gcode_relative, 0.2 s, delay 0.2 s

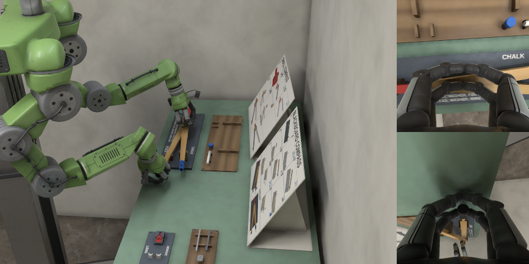R 342 5 16, 19 44 -88, -92 38 -1, 0, tips 18 -6 146, 18 7 146, -18 14 146, -18 -14 146. L 503 305 45, 28 -12 -95, -37 -93 1, 0, tips 18 8 130, 18 -5 130, -18 -7 129, -18 7 129. Base. Camera 292 -1435 1035, 12 85 -51, 99 -16 -4

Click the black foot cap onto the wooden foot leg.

T1 G91 G1 X2.3 Y5.4 Z0.8
